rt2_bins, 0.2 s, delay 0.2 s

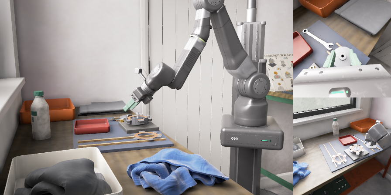R 267 -521 65, -18 -70 -69, -97 24 1, 40. Camera 1455 -118 312, -95 -26 -16, -26 97 -1

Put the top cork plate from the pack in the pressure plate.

0 140 141 135 151 126 136 185
